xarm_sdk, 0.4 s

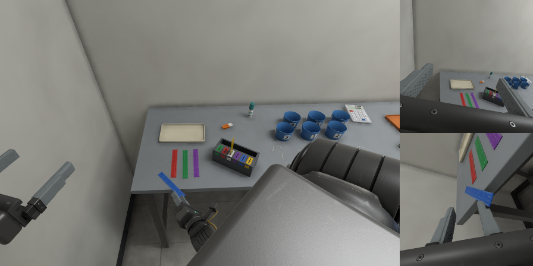R 437 -299 42, 93 -29 -23, -34 -43 -83, 38. L 472 -33 478, 48 -87 -7, -88 -48 0, 110. Camera 105 -60 779, 48 -53 -70, -74 -68 0
right.set_servo_cartesian([436.8, -299.3, 42.4, -105.5, -30.1, -99.3])
right.set_gripper_position(296)
left.set_servo_cartesian([472.4, -32.9, 478.5, -180.0, -86.0, -61.3])
left.set_gripper_position(850)

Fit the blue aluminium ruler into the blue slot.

right.set_servo_cartesian([425.0, -296.5, 31.6, -96.8, -18.9, -113.6])
left.set_servo_cartesian([472.6, -33.2, 478.4, -180.0, -86.0, -61.3])
